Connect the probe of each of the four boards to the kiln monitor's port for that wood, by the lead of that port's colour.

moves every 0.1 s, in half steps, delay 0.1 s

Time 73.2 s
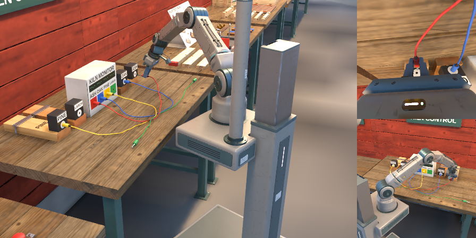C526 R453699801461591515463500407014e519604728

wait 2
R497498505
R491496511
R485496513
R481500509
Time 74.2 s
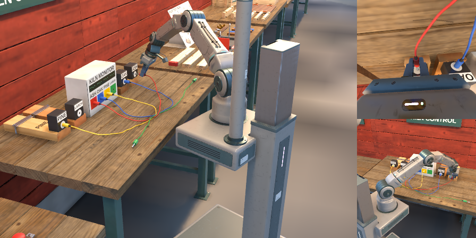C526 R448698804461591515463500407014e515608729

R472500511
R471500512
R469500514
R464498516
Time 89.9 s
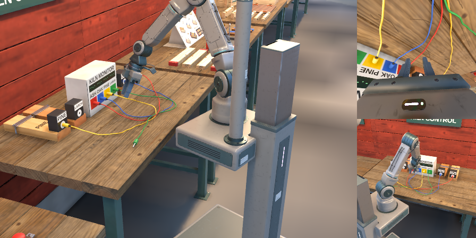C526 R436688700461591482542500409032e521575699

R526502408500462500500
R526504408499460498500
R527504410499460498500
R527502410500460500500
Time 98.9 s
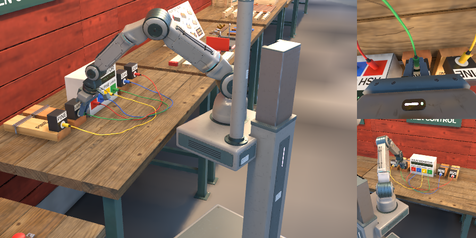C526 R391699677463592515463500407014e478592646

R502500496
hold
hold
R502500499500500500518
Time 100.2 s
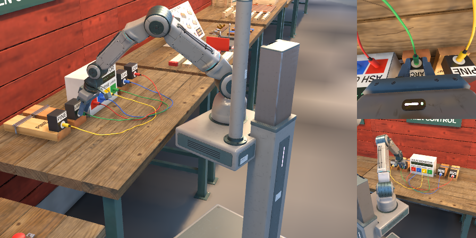C526 R392696676461591515463500407032e481589645

R549422480
R558422478
R562424477
R564426476
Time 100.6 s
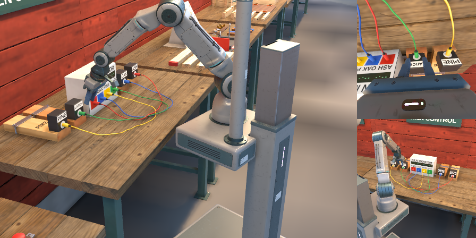C526 R402680672461591515463500407032e494577642

R562432477
R557438480
R544450483
R529464488
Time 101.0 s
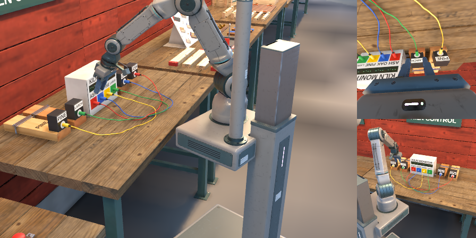C526 R415666667461591515464500407032e511567640

R516484494
hold
R500500500
hold
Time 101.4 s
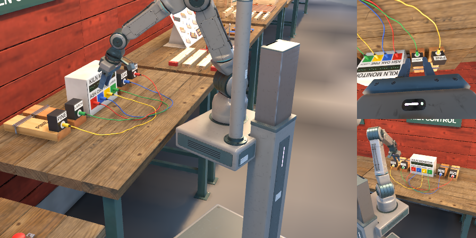C526 R419661666461591515463500407032e516565641

hold
hold
hold
hold
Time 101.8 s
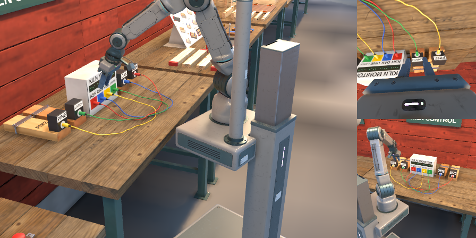C526 R419661666461591515463500407032e516565641

hold
hold
hold
hold
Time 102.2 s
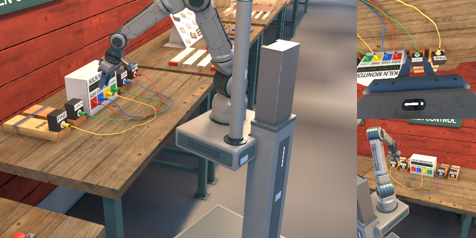C526 R419661666461591515463500407032e516565640

done
